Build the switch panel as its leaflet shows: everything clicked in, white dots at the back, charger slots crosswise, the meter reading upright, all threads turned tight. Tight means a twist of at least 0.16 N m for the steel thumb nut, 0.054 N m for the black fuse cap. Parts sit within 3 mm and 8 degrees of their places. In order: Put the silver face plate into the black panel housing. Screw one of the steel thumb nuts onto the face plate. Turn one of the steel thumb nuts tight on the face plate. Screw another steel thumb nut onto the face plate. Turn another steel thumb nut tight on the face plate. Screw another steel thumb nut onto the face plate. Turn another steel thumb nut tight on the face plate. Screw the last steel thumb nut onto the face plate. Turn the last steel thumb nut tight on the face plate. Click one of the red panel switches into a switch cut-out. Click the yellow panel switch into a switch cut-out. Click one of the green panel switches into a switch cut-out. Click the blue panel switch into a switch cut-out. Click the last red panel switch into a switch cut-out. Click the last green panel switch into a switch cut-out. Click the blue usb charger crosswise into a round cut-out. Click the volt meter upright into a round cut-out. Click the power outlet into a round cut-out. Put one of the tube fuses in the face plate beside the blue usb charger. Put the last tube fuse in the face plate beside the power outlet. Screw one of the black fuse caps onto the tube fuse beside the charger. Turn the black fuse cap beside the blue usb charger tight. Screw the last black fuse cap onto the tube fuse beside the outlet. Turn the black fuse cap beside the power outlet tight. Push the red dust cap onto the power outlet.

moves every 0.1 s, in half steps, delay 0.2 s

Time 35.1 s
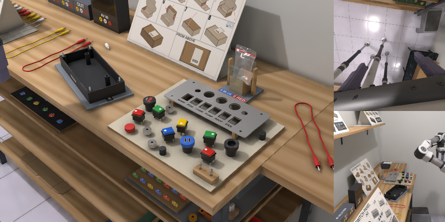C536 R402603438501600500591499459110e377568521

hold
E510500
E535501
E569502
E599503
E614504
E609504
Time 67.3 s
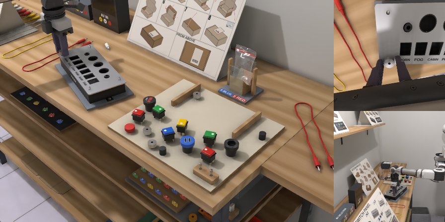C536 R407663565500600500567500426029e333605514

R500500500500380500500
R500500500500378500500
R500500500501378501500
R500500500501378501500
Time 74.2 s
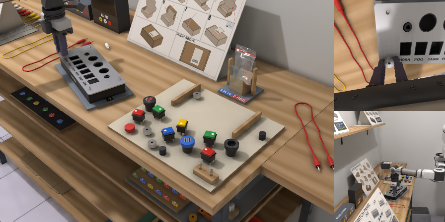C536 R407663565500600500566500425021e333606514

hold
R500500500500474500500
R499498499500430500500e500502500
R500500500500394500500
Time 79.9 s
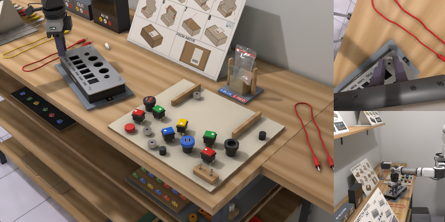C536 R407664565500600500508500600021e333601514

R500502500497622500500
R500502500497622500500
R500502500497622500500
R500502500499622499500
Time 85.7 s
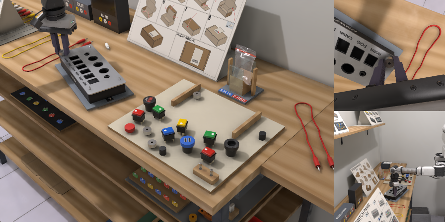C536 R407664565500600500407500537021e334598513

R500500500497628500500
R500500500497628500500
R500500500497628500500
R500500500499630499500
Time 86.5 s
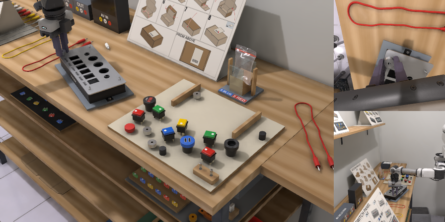C536 R407664565500600501556499583021e333603514

R500502500499630499500
R500502500500604500500
R500500500500558500500
hold
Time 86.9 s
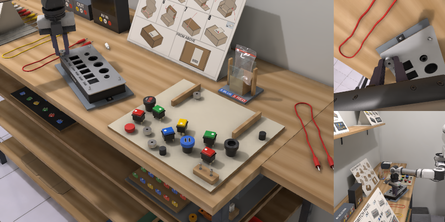C536 R407664565500600500600500509021e333604514

hold
hold
R500500500500502500511
hold
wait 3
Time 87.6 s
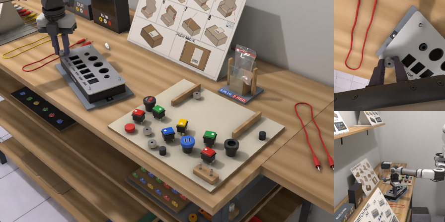C536 R407664565500600500599500484022e333605514

hold
hold
hold
R503490497
R505472494
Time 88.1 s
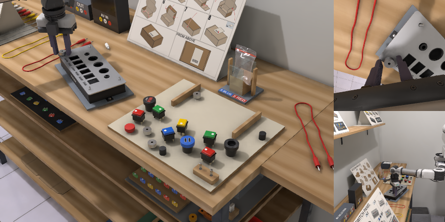C536 R407664565500600500599500483033e333605514

R520460475500488500500e504484501
R544464443500468500500e507484504
R569476414500446500500
R581488397499432501500
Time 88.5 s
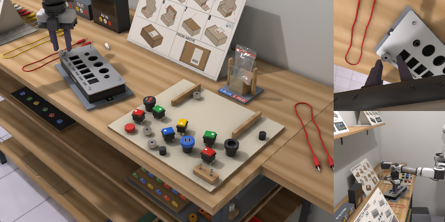C536 R409658562500600500599500489033e333603514

R583498392499424501500
R586504389500420500500
R587506387501416501500
R587506387500414500500
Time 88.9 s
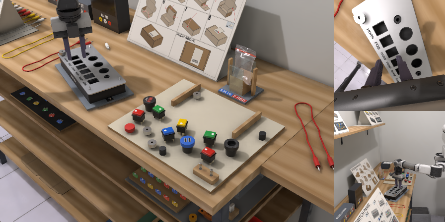C536 R425656541500600500594500535033e338598517

R587506387500412500500
R586506389501412499500
R587506387501412499500
R587506387501414499500
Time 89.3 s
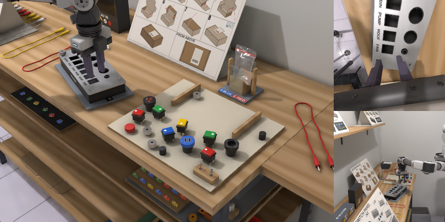C536 R443657519499600500558500582033e351593523

R589506389501414499500
R587508390501416499500
R586510392500420497500
R585512393500426497500e637490493
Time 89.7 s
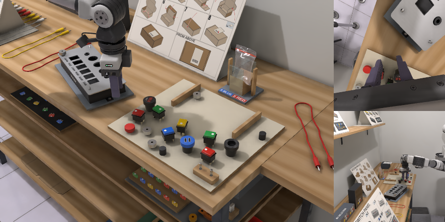C536 R460659496499600501502499600033e375586528

R571516408499440499500e619522495
R550522434500458500500e585536499
R527520465500476500500e545526501
Re520512499
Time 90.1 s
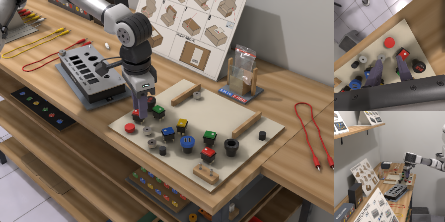C536 R476662476499600500457500590033e402584528

hold
hold
R501500501
R501504499
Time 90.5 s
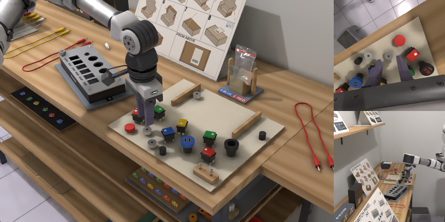C536 R478663474499600500451500587033e409587528

R501524499
R501544499
R501552499
R501542499
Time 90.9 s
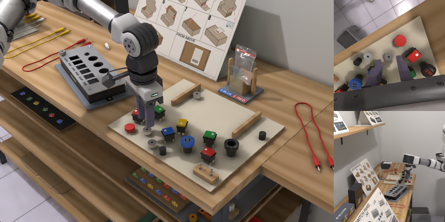C536 R478666473500600500451500587033e409588528

R500524500
hold
hold
R500500500
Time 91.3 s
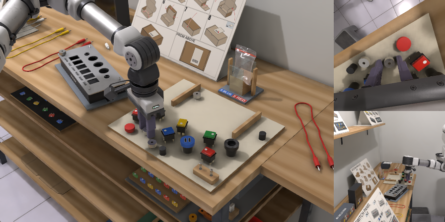C536 R478674473499600500451500587033e411592528

hold
R500500500500500500467
hold
hold
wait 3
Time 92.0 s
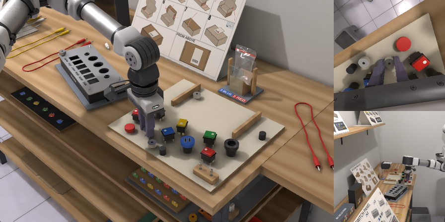C536 R478674473500600500451500587022e411592528

R500486500
R500458500
R495436509500488500500
R487428526500468500500
R478438550500440500500
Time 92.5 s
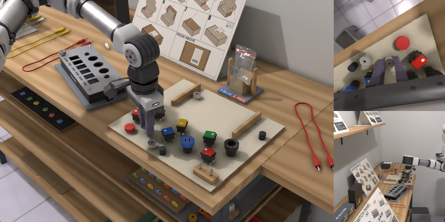C536 R478670473500600500451500587022e410591528

R470452571500414500500e421480506
R465466582500396500500e414504511
R464476586500390500500e420504505
R465482585501390501500e428484496
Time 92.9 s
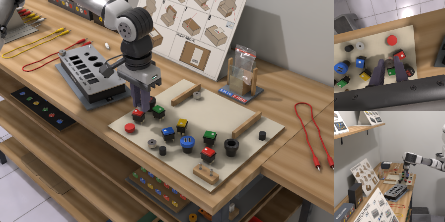C536 R474658482500600500422500563022e399583528

R464486584501390501500e432498497
R464488584503390500500e436510498
R464490586503390500500e437502494
R466492588501392501500
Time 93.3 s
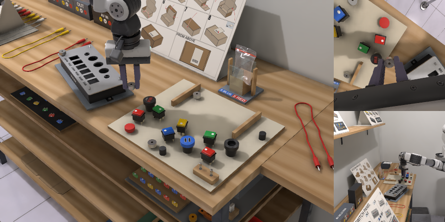C536 R467653499500600500400500491022e383583528

R463494588500394500500
R467502578500410500500
R474512558503438500500
R486514533501466501500
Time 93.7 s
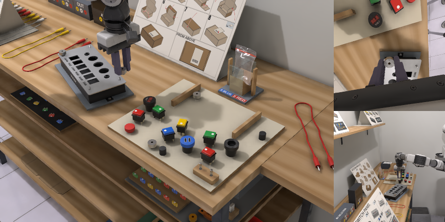C536 R460652517500600500434500425022e371582526

R495508514501486501500
R500502503500496500500
R501500499
hold
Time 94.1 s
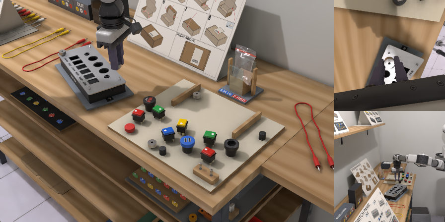C536 R456654525500600500460500409022e368581525

R500502500500500500500
R501514499500492500500
R503528500500484500500
R503534500500480500500
R501532501500480500500
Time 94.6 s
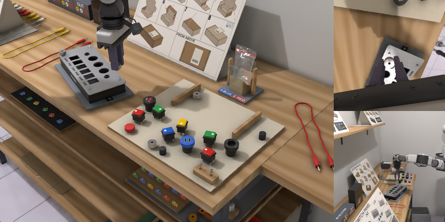C536 R456655525500600500461500408022e368581525

R500528500500486500500
R499524499500502500500
R500516500500550500500e496526507
R500506500500596500500
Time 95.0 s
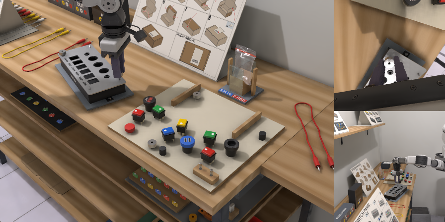C536 R457661525500600500473500404022e369583526

R500504500499624499500
R500504500499630499500
R500504500497630500500
R500504500499630501500
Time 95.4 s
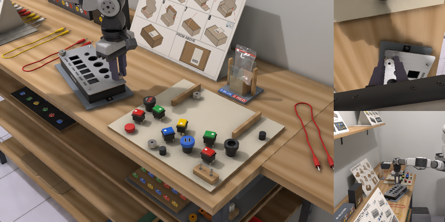C536 R457663525500600500428500431022e369588528

R500504500499630501500
R500504500499632501500
R500504500497632500500
R500504500497630500500
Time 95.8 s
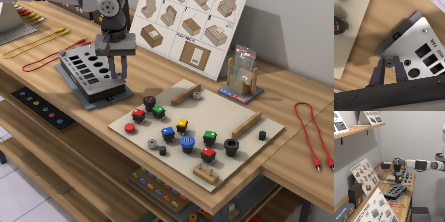C536 R457663525500600500401500513022e368592529

R500504500499630501500
R501504499499630501500
R501504499497632500500
R501504499497632500500
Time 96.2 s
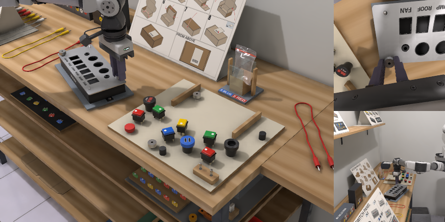C536 R457663525500600500448500585022e368596529

R501504499497632500500
R501504499497630500500
R501504499497630500500
R501504499497630500500
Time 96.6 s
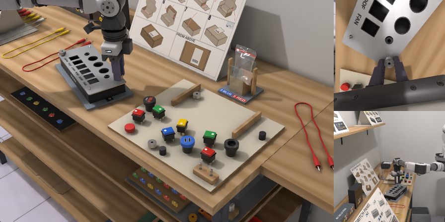C536 R457663525500600501535499594022e367599530

R501504499497632500500
R501504499497632500500
R501504499497630500500
R501504499499630501500
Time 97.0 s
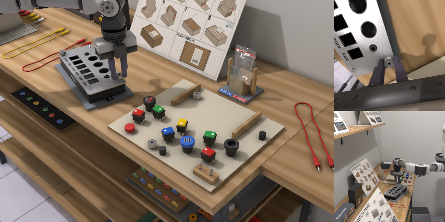C536 R457663525501600501595499532022e367602530

R501504499499632501500e503520503
R501504499499632501500
R501504499499630501500
R501504499497622500500
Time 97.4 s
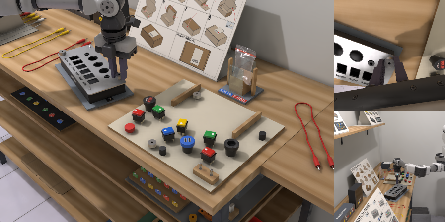C536 R457663525501600501584500446022e367605530

R501504499497582500500
hold
hold
R501504499500502500500
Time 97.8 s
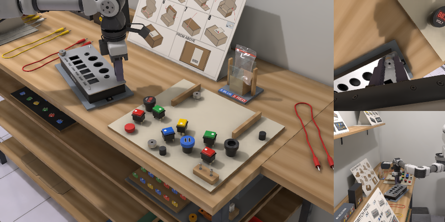C536 R457663525500600500522500402022e367606530

hold
hold
R501504499499500501510
R501504499499500501507
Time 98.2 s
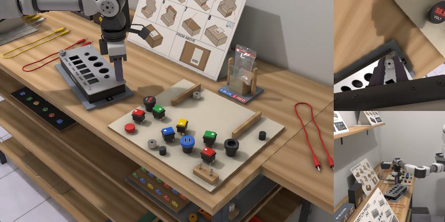C536 R457663525500600501519500402022e367606530

hold
hold
R500500500500476500500
R500498500501430499500
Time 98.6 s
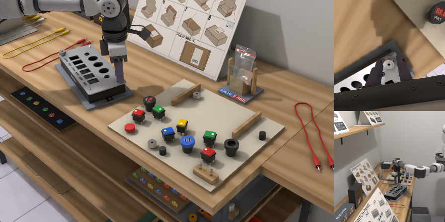C536 R457664525500600500519500402032e368607531

R500498500501394499500
R500498500501380499500
R500498500500378500500e499492499
R499498501501378501500
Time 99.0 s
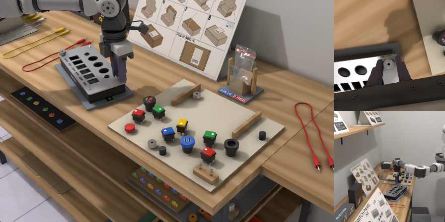C536 R457663525500600500564500423029e367606530

R499500501501378501500
R500500500501378501500e500492500
R500500500501378499500
R500500500501378499500
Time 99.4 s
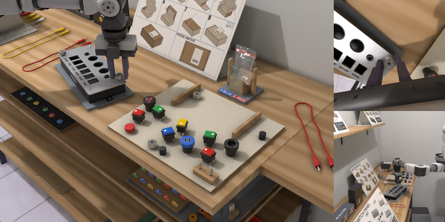C536 R457663525500600500600500497029e367603530

R500500500501378499500
R500500500500378500500
R500500500500378500500e503494500
R500500500501378501500
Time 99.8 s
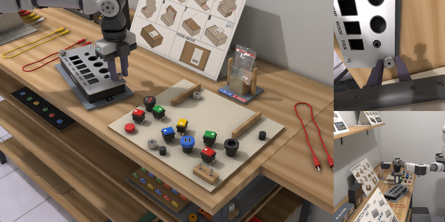C536 R457663525500600500568500573029e367601530

R500500500503378500500
R500500500503378500500
R500500500501378499500
R500500500500378500500
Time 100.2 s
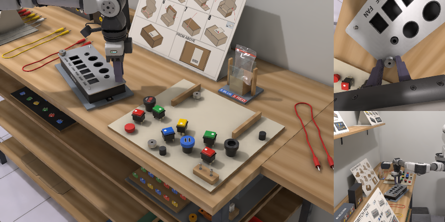C536 R457663525500600500490500600029e368599530

R500500500500378500500
R500498500501378501500e503482497
R500500500503378500500
R500500500503378500500
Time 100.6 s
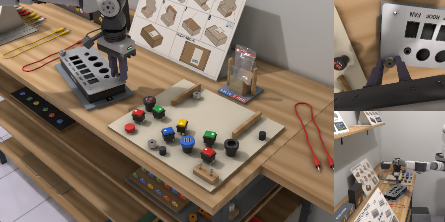C536 R457663525500600500419500559029e368595529

R500500500501380499500
R501500501500380500500e503484497
R499500501500378500500
R500500500501378501500
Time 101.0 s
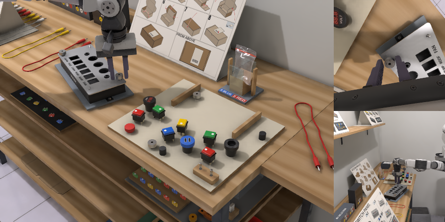C536 R457663525500600500402500479029e368591528

R500498500501404501500
R500498500500448500500
hold
hold
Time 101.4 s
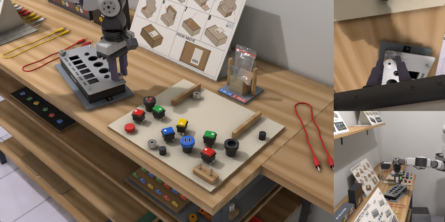C536 R457663525499600500442500419029e369586527

hold
R500500500500500500471
hold
hold
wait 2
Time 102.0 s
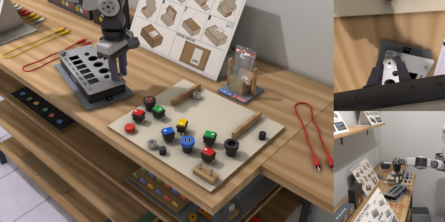C536 R457663525500600500444500417028e369586527

hold
R501500501500508500500
R501500501500548500500
R500502500500594500500
R500502500500620500500
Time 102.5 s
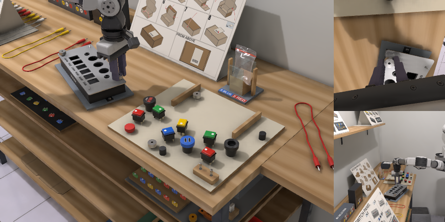C536 R457663525500600500443500418022e369586527

R500502500499624499500e496534507
R501502499497624500500
R501502499497626500500
R501502499500626500500
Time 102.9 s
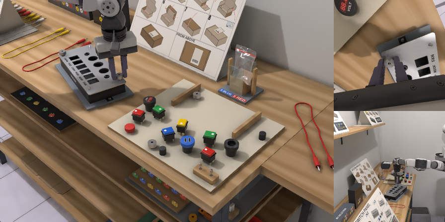C536 R457663525500600500403500477022e368590528

R500502500500624500500
R500502500497624500500
R500502500497626500500
R501502499497626500500
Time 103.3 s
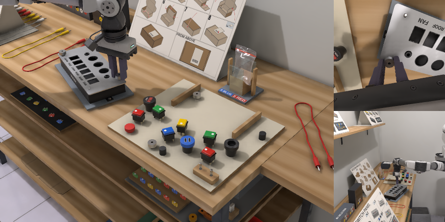C536 R457663525500600501419500559022e368595529

R501502499497624500500
R501502499497624500500
R501502499497626500500
R501502499497626500500
